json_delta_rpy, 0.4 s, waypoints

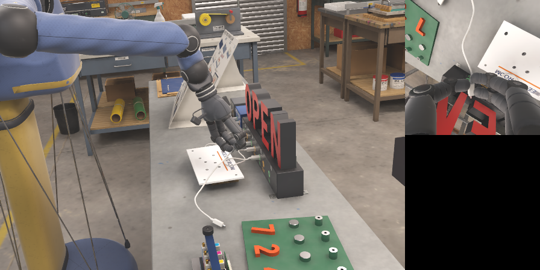R 700 -659 136, 38 -13 -92, -38 88 -28, 3, tips 0 -16 158, 15 7 160, -15 13 160. Base. Camera 497 -1860 673, 8 93 -37, 99 -12 -8

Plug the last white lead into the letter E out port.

{"arm": {"position": {"x": 27.9, "y": 47.1, "z": -64.6}, "rotation": {"roll": 22.8, "pitch": 14.0, "yaw": -13.1}, "grip": 0.00, "thumb": {"thumb_x": 0.0, "thumb_y": 13.8, "thumb_z": -8.3}, "index": {"index_x": 0.0, "index_y": -12.6, "index_z": -7.3}, "middle": {"middle_x": 0.0, "middle_y": -12.7, "middle_z": -6.4}}}
